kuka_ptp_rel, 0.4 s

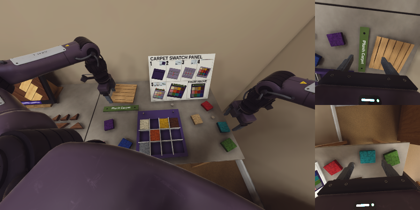R joints 110 41 -128 93 -65 14 23, 516 -250 909, -1 0 -100, -89 -46 0, 85. L joints 117 81 -122 103 -84 3 46, 411 444 942, 0 0 -100, 90 44 0, 85. Torso joints 735. Base. Head 22 55. Camera 123 28 1435, 54 21 -82, 37 -93 0

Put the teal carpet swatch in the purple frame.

R: PTP_REL {A1 -3.64, A2 0.83, A3 3.32, A4 -1.00, A5 -1.31, A6 -2.41, A7 -1.19}
L: PTP_REL {A1 -0.04, A2 0.02, A3 -0.03, A4 0.01, A5 0.07, A6 -0.03, A7 0.00}
